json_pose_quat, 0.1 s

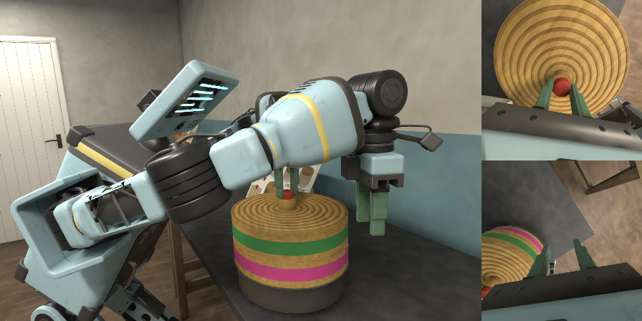R 635 -251 1065, 0 0 -100, 18 -98 0, 45. L 492 -28 1048, 0 0 -100, -82 -57 0, 32. Base. Camera 513 -743 1267, -18 97 -18, 98 17 -6
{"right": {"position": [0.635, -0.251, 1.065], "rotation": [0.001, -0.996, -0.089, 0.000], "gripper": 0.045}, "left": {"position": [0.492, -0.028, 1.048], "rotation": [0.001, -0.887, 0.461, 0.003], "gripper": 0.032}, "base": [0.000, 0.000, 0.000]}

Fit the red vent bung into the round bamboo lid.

{"left": {"position": [0.492, -0.028, 1.053], "rotation": [0.001, -0.887, 0.461, 0.002], "gripper": 0.000}}
